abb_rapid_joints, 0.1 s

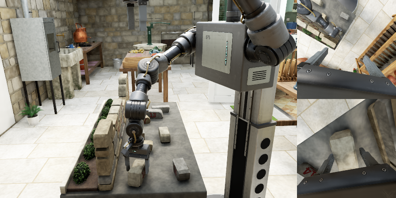R joints 72 -15 -121 45 -59 5 -78, 532 22 50, -1 0 -100, 81 -59 0, 79. L joints 146 -5 -142 61 -85 73 130, 544 142 671, 0 0 -100, 0 100 0, 110. Torso joints 815. Base. Camera 802 936 702, -32 -89 -32, -94 35 -3
T_ROB_R: MoveAbsJ [71.8,-14.6,-121.4,44.8,-58.9,5.5,-77.9], vmax, fine, tool0;
T_ROB_R: g_MoveTo 78.9;
T_ROB_L: MoveAbsJ [146.1,-4.6,-142.2,61.4,-84.6,73.1,130.2], vmax, fine, tool0;
T_ROB_L: g_MoveTo 110.0;
Set_torso [815.5];
Set_base [0.0,0.0,0.0];

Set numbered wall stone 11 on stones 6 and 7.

T_ROB_R: MoveAbsJ [69.6,-16.1,-123.3,40.4,-57.5,6.2,-79.3], vmax, fine, tool0;
T_ROB_R: g_MoveTo 43.9;
T_ROB_L: MoveAbsJ [146.0,-4.6,-142.2,61.4,-84.7,73.1,130.2], vmax, fine, tool0;
